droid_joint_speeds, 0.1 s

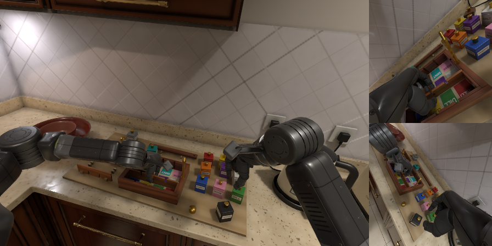R joints 94 62 -49 106 93 -94 15, 445 -278 222, 0 1 -100, 86 50 0, 16, tips 15 25 124, 15 68 126, 6 43 75, -10 40 66, -21 39 60. L joints 98 17 -89 98 54 -86 81, 531 -8 54, 6 1 -100, -100 1 -6, 20, tips 13 -27 123, 21 -62 125, 2 -63 125, -10 -40 66, -22 -39 60. Torso joints 274. Base. Camera 46 -227 588, 85 20 -49, 28 -96 8

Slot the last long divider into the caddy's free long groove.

[0.00, 0.00, 0.00, 0.00, 0.00, 0.00, 0.00, 0.84, 0.000, 0.000, 0.000, 0.000, 0.000, 0.000, 0.000, 0.000, 0.000, 0.000, 0.000, 0.000, 0.000, 0.000, 0.000, 0.00, -0.01, 0.00, -0.01, 0.00, 0.00, 0.00, 0.72, 0.002, -0.039, 0.013, 0.010, -0.007, 0.000, 0.000, 0.000, 0.000, 0.000, 0.000, 0.000, 0.000, 0.000, 0.000, 0.000, 0.000, 0.000, 0.00]
